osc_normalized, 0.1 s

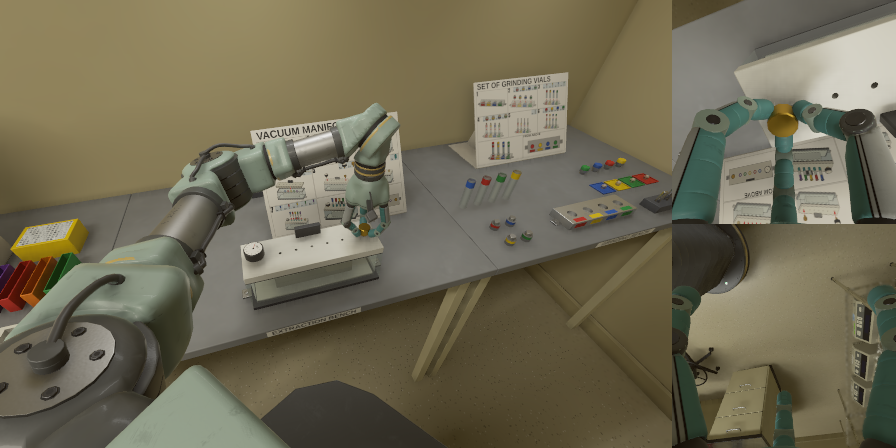R 333 -431 441, 0 0 -100, 14 -99 0, 142, tips 0 -84 145, 73 42 146, -72 42 146. L 538 284 139, 0 1 -100, -90 43 1, 20, tips 0 17 146, 16 -9 146, -16 -9 146. Base. Head 35 42. Camera 93 47 612, 60 43 -68, 58 -82 0

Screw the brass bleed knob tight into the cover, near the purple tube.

[0.000, 0.000, 0.000, 0.000, 0.000, 0.000, -1.00, 0.000, 0.000, 0.000, 0.000, 0.000, 0.000, 0.000, 0.000, 0.000, 0.000, 0.000, 0.000, 0.002, 0.002, -0.337, 0.92, 0.000, 0.000, 0.000, 0.000, 0.000, 0.000, 0.000, 0.000, 0.000, 0.000, 0.000, 0.000, 0.000, 0.000]
